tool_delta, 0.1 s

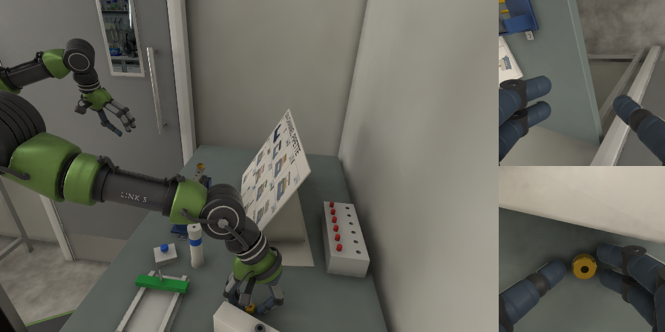R 14 515 364, -7 100 1, -98 -7 20, 26, tips 0 -22 145, 12 21 147, -12 21 146. L -400 333 855, 53 85 1, -77 48 42, 50, tips 0 34 146, 12 -33 147, -12 -33 147. Base. Camera 533, 1 47 88, 100 -2 0

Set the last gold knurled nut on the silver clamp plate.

R501500502500500500489t500505500i500494500m500495500 L500500500500500500501t500500500i500500500m500500500 B500500500
